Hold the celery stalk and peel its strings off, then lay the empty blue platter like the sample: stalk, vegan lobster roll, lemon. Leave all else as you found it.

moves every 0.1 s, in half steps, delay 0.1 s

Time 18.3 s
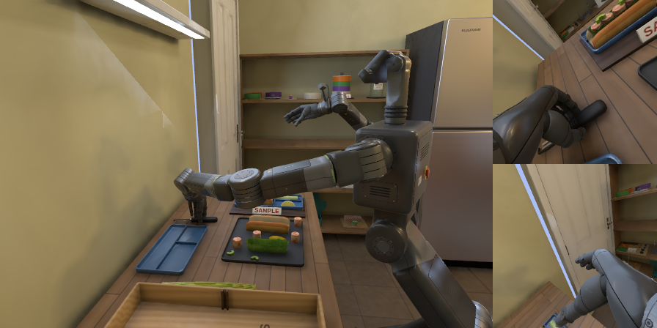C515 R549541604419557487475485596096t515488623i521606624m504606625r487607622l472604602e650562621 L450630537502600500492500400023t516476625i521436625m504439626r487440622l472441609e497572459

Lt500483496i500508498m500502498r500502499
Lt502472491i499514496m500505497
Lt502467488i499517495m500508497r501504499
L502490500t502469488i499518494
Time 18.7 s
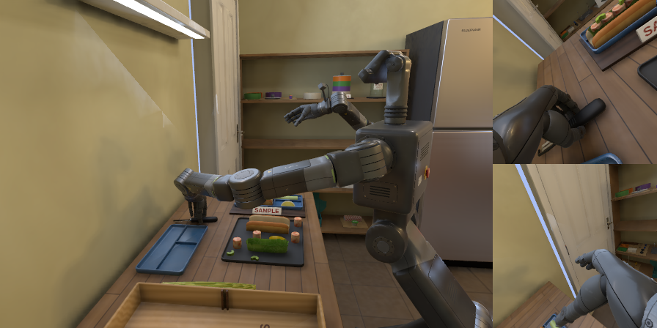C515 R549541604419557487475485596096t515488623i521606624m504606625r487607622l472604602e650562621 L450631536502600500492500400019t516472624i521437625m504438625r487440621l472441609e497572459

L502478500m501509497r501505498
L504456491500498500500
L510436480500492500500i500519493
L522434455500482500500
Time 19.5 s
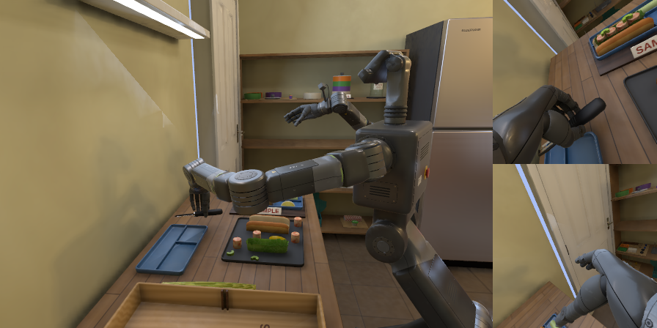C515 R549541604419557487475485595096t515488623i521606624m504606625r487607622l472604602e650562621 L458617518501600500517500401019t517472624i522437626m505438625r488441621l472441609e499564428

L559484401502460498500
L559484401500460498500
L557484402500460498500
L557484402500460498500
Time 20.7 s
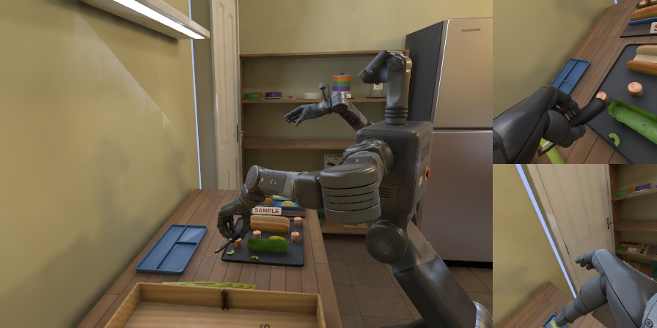C515 R549541603418557487475485595096t515488623i521606624m504606625r487607622l472604602e650562621 L490609459501600503584501446019t516472624i522437626m505438625r488440622l472441609e547545377

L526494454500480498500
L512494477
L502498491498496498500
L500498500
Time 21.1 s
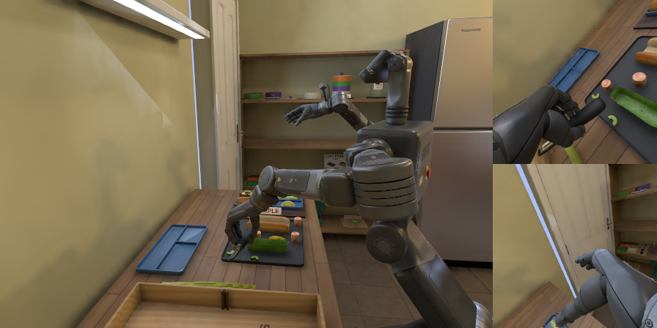C515 R549541603418557487475485595096t515488623i521606624m504606625r487607622l472604602e650562621 L494608452501600502589500454019t516472624i522437626m505438625r488440622l472441609e555542374

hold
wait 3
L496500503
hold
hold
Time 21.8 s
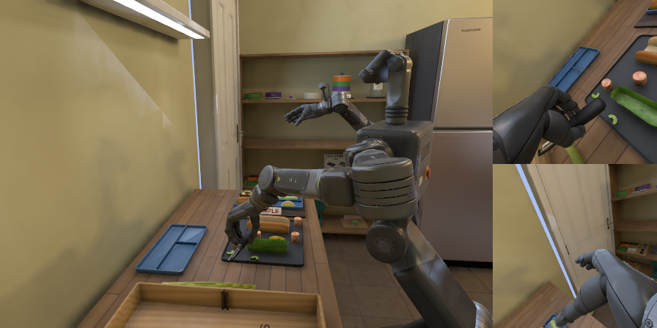C515 R549541603419557488475485595096t515488623i521606624m504606625r487607622l472604602e650562621 L494608453501600502589500454019t516472624i522437626m505438625r488440622l472441609e554542374

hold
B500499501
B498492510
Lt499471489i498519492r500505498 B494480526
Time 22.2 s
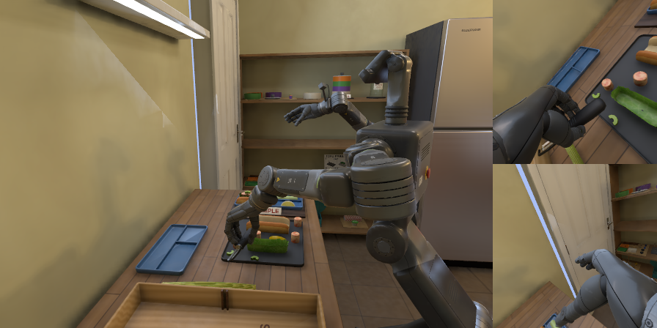C515 R549541603419557487474485595096t515488623i521606624m504606625r487607622l472604602e650562622 L494608452501600502589500454019t516472624i522437626m505438625r488440622l472441609e554542374

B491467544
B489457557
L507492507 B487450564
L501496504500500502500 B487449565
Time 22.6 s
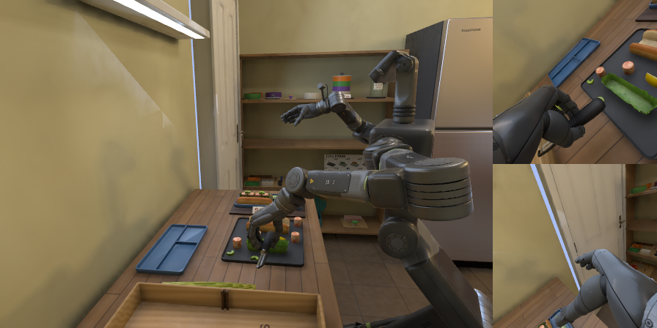C515 R547541603422557474459485590096t515488623i521606624m504606625r487607622l472604602e644562638 L517608445501600502595500469019t515472624i520437625m504439625r487441621l472441609e589542378

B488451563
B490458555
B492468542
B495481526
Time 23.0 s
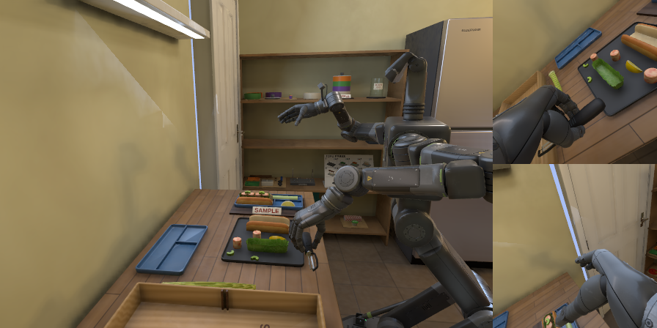C515 R544541603427556461445485582096t515488623i521606624m504606625r487607622l472604602e633562652 L541608442500600502599501485019t515472624i520437625m504439625r487441621l472441609e623542387

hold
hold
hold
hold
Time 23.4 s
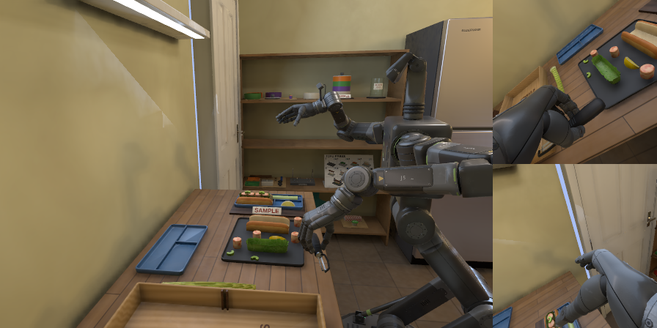C515 R543541601428557460443484581096t515488623i521606624m504606625r487607622l472604602e631562653 L543609441500600503599500487019t515472624i520437625m504439625r487441621l472441609e627542388

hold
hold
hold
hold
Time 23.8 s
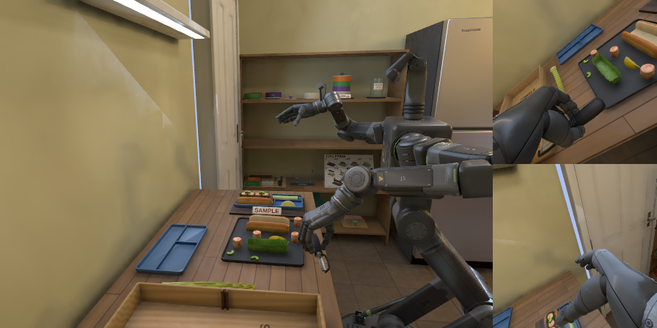C515 R543541602428557460443485581096t515488623i521606624m504606625r487607622l472604602e632562653 L543608441500600502599500487019t515472624i520437625m504439625r487441621l472441609e627542388

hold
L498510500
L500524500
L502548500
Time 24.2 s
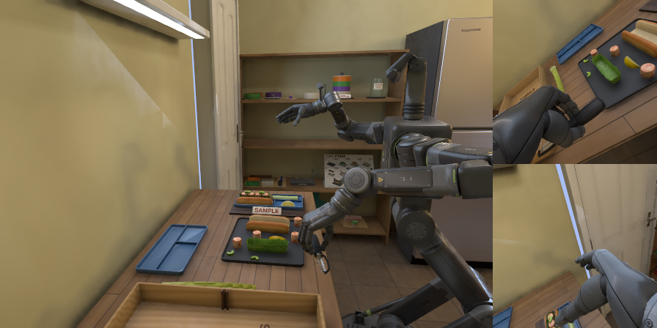C515 R543541602428557460443485581096t515488623i521606624m504606625r487607622l472604602e632562653 L543610441500600502599500487019t515472624i520437625m504439625r487441621l472441609e626542388

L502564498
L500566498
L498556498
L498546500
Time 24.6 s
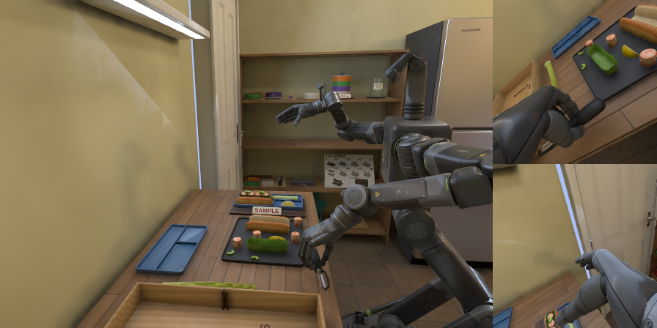C515 R543541602428557460443485581096t515488623i521606624m504606625r487607622l472604602e632562653 L543621440500600503599500487019t515472624i520437625m504439625r487441621l472441609e623544388

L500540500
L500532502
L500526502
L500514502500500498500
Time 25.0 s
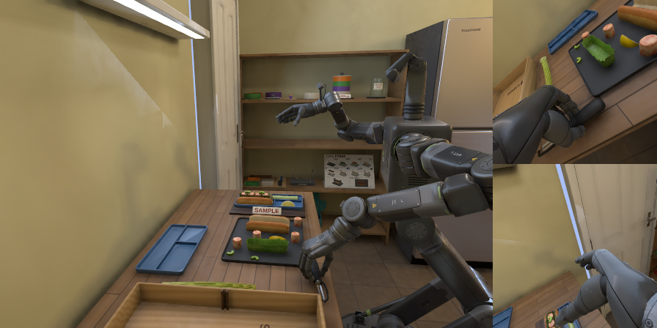C515 R543541602428557460443485581096t515488623i521606624m504606625r487607622l472604602e632562653 L543630440500600502599500487019t515472624i520437625m504439625r487441621l472441609e619546388

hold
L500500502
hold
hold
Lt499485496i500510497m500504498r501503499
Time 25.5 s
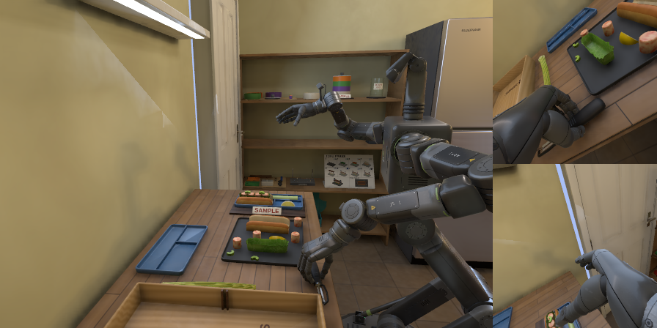C515 R543541602428557460443485581096t515488623i521606624m504606625r487607622l472604602e632562653 L543631440501600502599500487019t515472624i520437625m504439625r487441621l472441609e618546388

L498498502t500501500i500501500m500501500r500501500
L498496500i500499500m500499500r500499500l500499500
L498492500t500500499i500498500m500498500r500498500l500498500
L500484500t500500499i500498500m500497500r500497500l500497500
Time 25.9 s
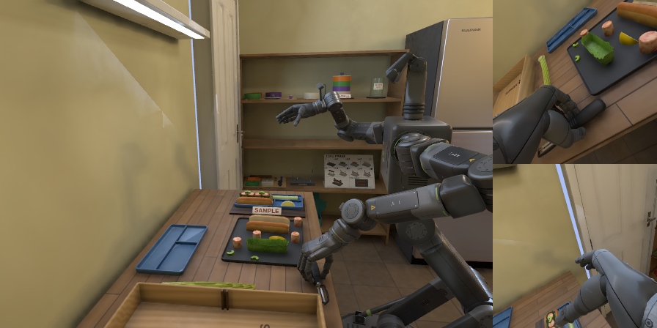C515 R543541602428557460443485581096t515488623i521606624m504606625r487607622l472604602e632562653 L543630440501600502599499487023t516475625i520436625m504438625r487440621l472441609e618546388

L500470502t500501500i500497500m500497500r500497500l500496500
L500444502t500507500i500492500m500491500r500490500l500488500e529492501
L500422502t500505500r500490500l500487500
L498408502i501495500r500492500
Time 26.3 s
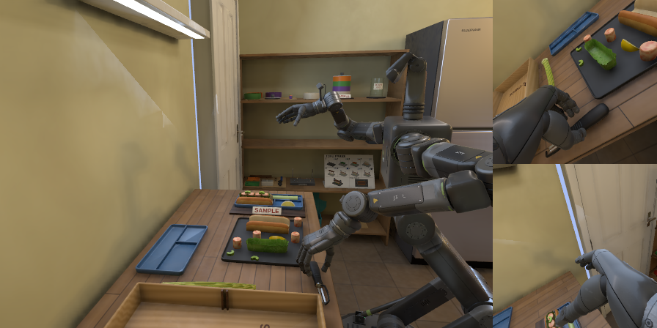C515 R543541602428557460443485581096t515488623i521606624m504606625r487607622l472604602e632562653 L543623440501600502599500487033t516479624i520430626m504431625r487432621l472431609e621545388

L500410502t499500500i501499500r500496500l501496500
L498428502
L498452500t500499500
L498478500
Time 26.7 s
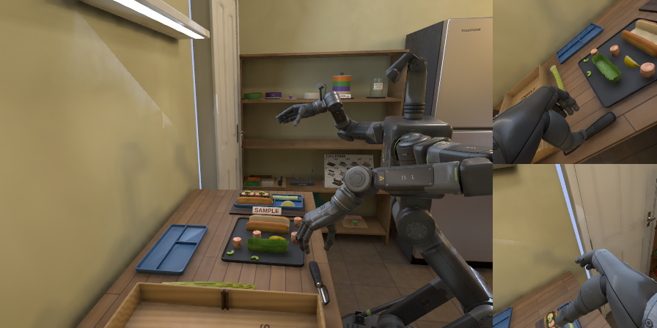C515 R543541602428557460443485581096t515488623i521606624m504606625r487607622l472604602e632562653 L543607440501600502599500487038t515480624i521427626m504427625r487427621l473425609e627541388

hold
L498498502
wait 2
R498500502
R498506502495500497500
R496516503488502492500
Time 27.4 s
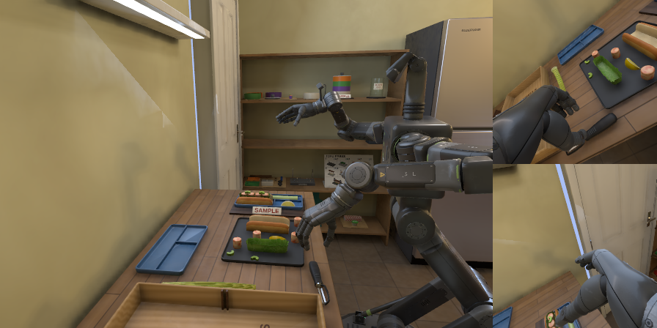C515 R543541602428557460443485581096t515488623i521606624m504606625r487607622l472604602e632562653 L543605440501600502599499487037t515479624i521427626m504427625r487427621l473425609e628541389

R495528505479504486500e505502503
R493540505470506479500e507496503
R493550507461510475500e509494502
R497560507451514469500e511500504
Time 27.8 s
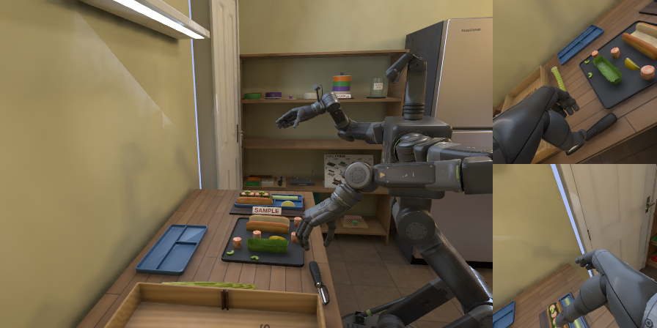C515 R543546602432557454445500583096t515488623i521606624m504606625r487607622l472604602e633562654 L543605440501600502599499487037t515479624i521427626m504427625r487427621l473425609e628541389

R501572508444520462500e511496502
R506576509437526455500e513498504
R510578510431532450500e513496504
R516582509426540445500e513498504
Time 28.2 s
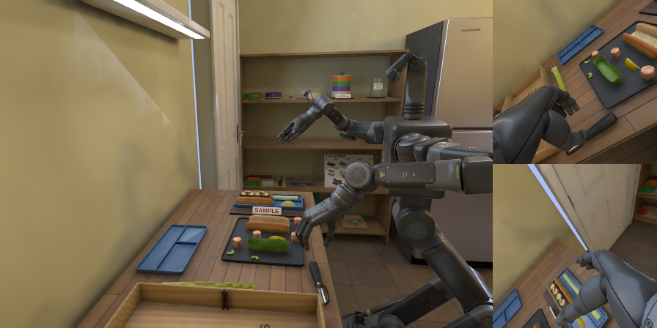C515 R543561603439552440465550579096t515488623i521606624m504606625r487607622l472604602e636562654 L543605440501600502599500487037t515479624i521427626m504427625r487427621l473425609e628541389

R522582510423548439500e517496505
R530576510422554433500e519496505
R536570509421562427500e519496505
R540564509422566421500e519500505
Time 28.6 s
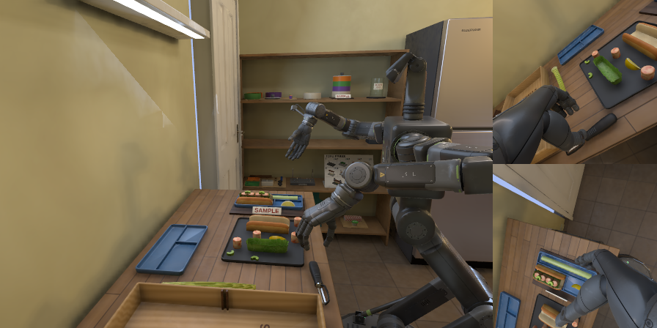C515 R547575604438544435509586550096t515488623i521606624m504606625r487607622l472604602e639561655 L543605440501600502599500487037t515479624i521427626m504427625r487427621l473425609e628541389

R541552511425570418500e519496505
R543542510427572414500e519494505
R541528511428574410500e521496504
R539516513430570408500e517498503
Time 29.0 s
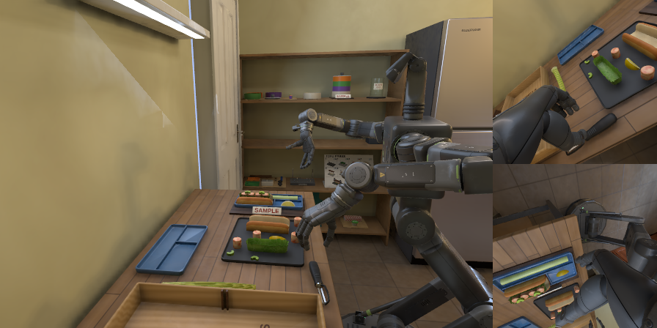C515 R557587606433549444569568477096t515488623i521606624m504606625r487607622l472604602e644560656 L543605440501600502599499487037t515479624i521427626m504427625r487427621l473425609e628541389

R534504516432566409500e519500503
R528494519434564411500e523498504
R521486525437560412500e519500503
R516478530439552416500e521498502
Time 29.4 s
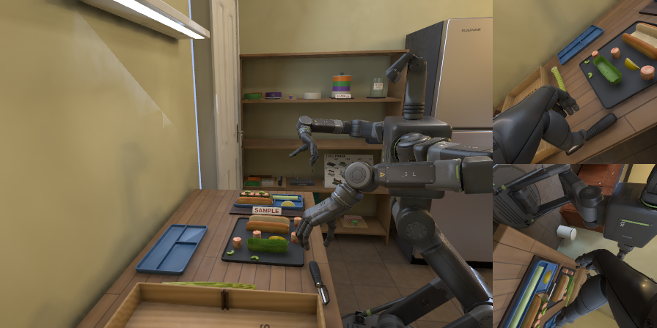C515 R564588609443562447567499426096t515488623i521606624m504606625r487607622l472604602e648560657 L543605440501600502599499487037t515479624i521427626m504427625r487427621l473425609e628541389

R511474535440546422500e521496502
R506470542443542427500e521496502
R502472544447536435500e515502501
R500474545451530444500e516500501
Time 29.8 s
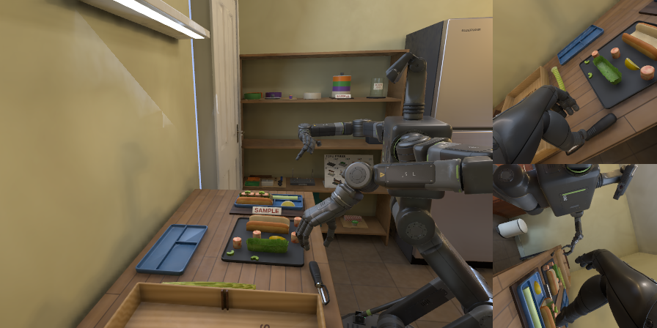C515 R566584615457565438532446422096t515488623i521606624m504606625r487607622l472604602e651560657 L543605440501600502599499487037t515479624i521427626m504427625r487427621l473425609e628541389

R500476543457524453500e515496501
R498478543462520460500
R499480537467516468500
R498486531475514476500
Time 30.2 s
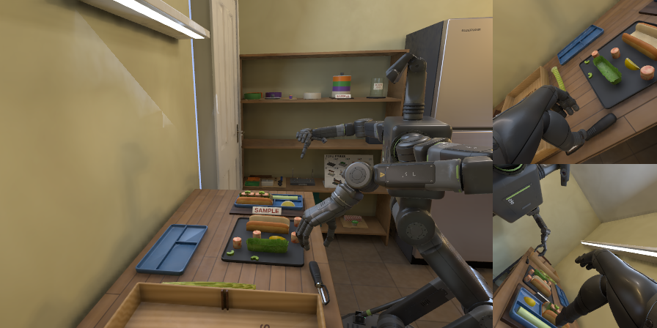C515 R567579623466557425496419441096t515488623i521606624m504606625r487607622l472604602e653559657 L543605441501600502599499487037t515479624i521427626m504427625r487427621l473425609e628541389

R498490521483508485500
R498496513490504492500
hold
hold
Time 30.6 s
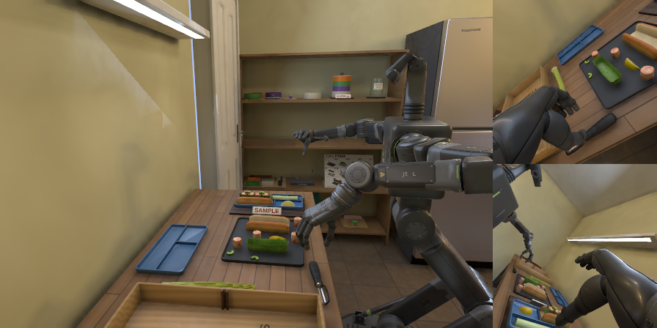C515 R567576628467550420481413454096t515488623i521606624m504606625r487607622l472604602e655560657 L543605441501600502599500487037t515479624i521427626m504427625r487427621l473425609e628541389

R498498498
hold
hold
hold
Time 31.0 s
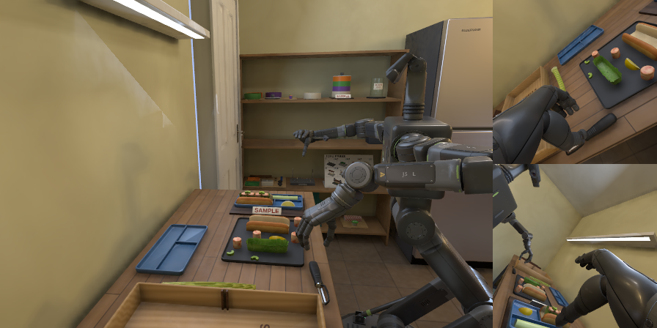C515 R567576628467550420481413454096t515488623i521606624m504606625r487607622l472604602e655560657 L543605441501600502599500487037t515479624i521427626m504427625r487427621l473425609e628541389

hold
R496500501
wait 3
Li500499500
Lt499505501i499493501m500506497r500502499
Lt500516502i498482502m501521483r501516491l501508498
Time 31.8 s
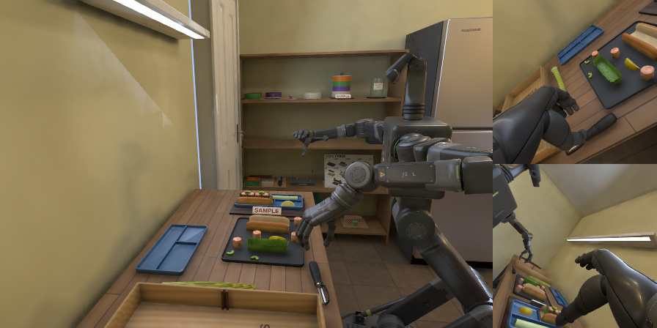C515 R567576628467550420481413454096t515488623i521606624m504606625r487607622l472604602e655560657 L543605441501600502599500487038t515480624i521425626m504429625r487427621l473425609e628541389

Lt500524501i496477500m501526467r502529474l505529486
Lt500525498i495478497m501518461r503529458l506535467
Lt500517497i496485497m501507470r502515458l504523456
Lm501502484l501507470
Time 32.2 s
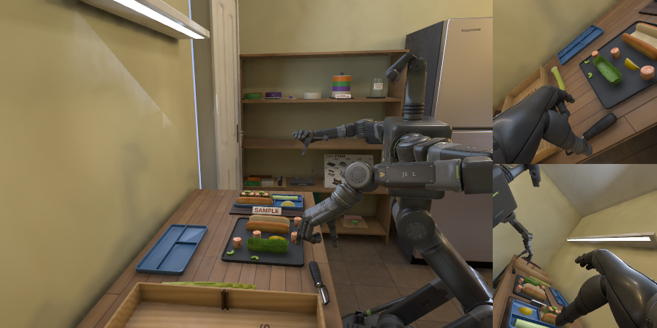C515 R567576628467550420481413454096t515488623i521606624m504606625r487607622l472604602e655560657 L543605441501600502599500487067t515509624i515397625m506455581r490461577l479462575e628541389

Ll500500488
Lm500501497r500499497
L496500501t500497501i500504501l500499496
L490500500500496500500t500491501i500509501r500500499
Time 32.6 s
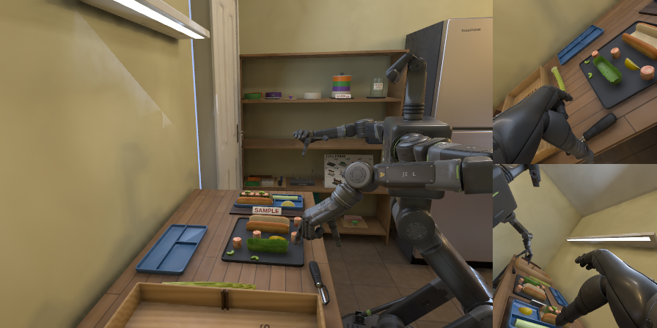C515 R567576628467550420481413454096t515488623i521606624m504606625r487607622l472604602e655560657 L543605441501600502599500487070t515512623i515396624m506457575r490460567l479462563e628541389

L481502497500490500500t500489501i500512501
L467504496500480502500t500489500i500509499
L452506495500470500500t500491496i500509491
L442508495500464500500t500490490i500511484
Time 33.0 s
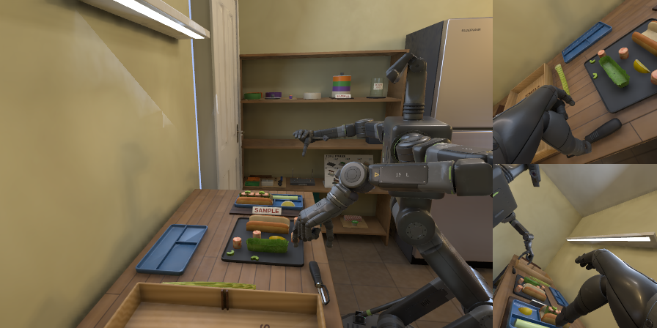C515 R567576628467550420481413454096t515488623i521606624m504606625r487607622l472604602e655560657 L538606440500600503600500499046t515497624i515413623m506457574r490460566l478461559e621543388

L436508494500462500500t501488483i501510484
L435508492498462500500t501490486i501509491
L435508492498460500500t500493492i501503497
L436508494500460502500i501503499
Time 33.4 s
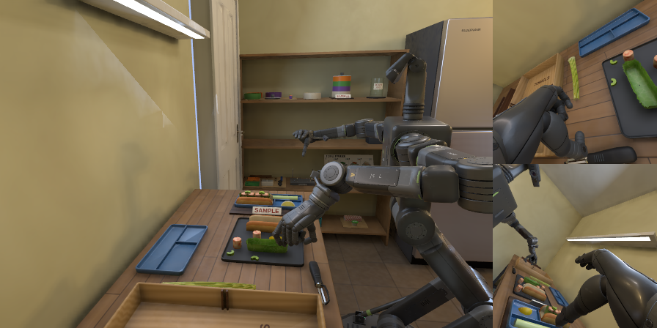C515 R567576628467550420481413454096t515488623i521606624m504606625r487607622l472604602e655560657 L527608439500600502598500522028t516484608i516425608m506457574r490460566l478461559e610547389

R500498500 L436508494500460502500t500498499
L436508494500460500500t500496499i500504499m500500499r500500499l501500499
L436506494498460500500t501498500i500501500m500499500l501500500
L436506494498460500500t500497499i500504499m500500499
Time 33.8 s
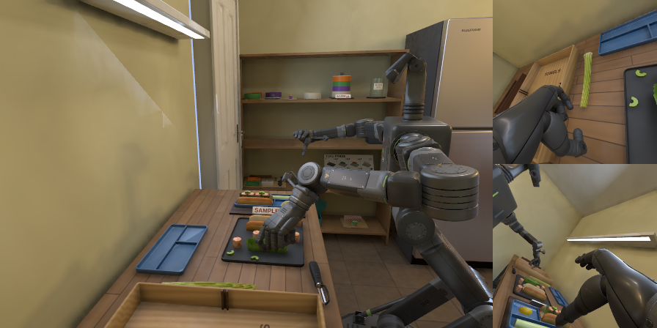C515 R567576628467550420481413454096t515488623i521606624m504606625r487607622l472604602e655560657 L514609438499600503588500548022t516480606i517428607m506457574r490460566l479461559e595552392

L438506494498462500500t501500500i500499500m500500501
L438508494500460500500i500498501e431516535
L438508494500460502500t500501501
L435508492500460502500
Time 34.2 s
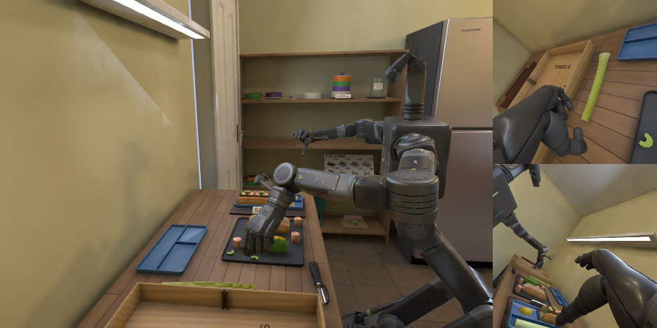C515 R567576628467550420481413454096t515488623i521606624m504606625r487607622l472604602e655560657 L501611436498600502571500570022t517479606i517427607m506457574r490460566l479461559e581556398

L437508492500462500500
L438506494500462500500
L438506494498460502500
L438508494498460502500
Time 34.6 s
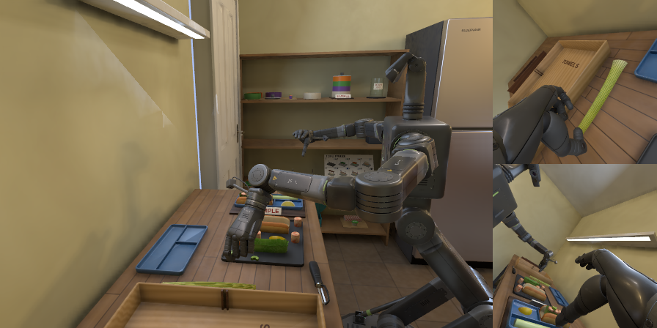C515 R567576628467550420481413454096t515488623i521606624m504606625r487607622l472604602e655560657 L487613435497600502547500588022t517479607i517427608m506457575r490460566l479461559e565560411

L438506494498460502500
L435506492500460500500
L437506492500462500500
L444506492500464502500
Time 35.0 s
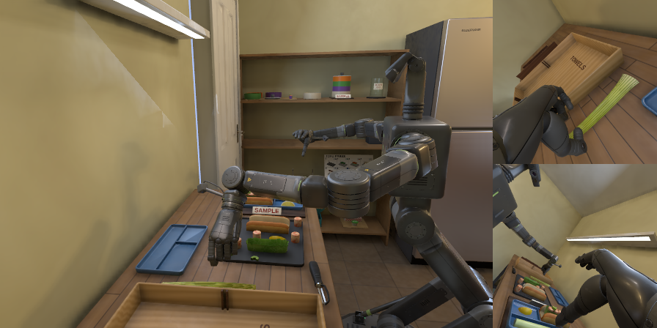C515 R566576628467550420481413454096t515488623i521606624m504606625r487607622l472604602e655560657 L476614434497600501525500597022t517479607i517427608m506457575r490460566l479461559e556562421

L452506493498468502500
L468502494498478502500
L483500495498488500500
L493498495500494502500
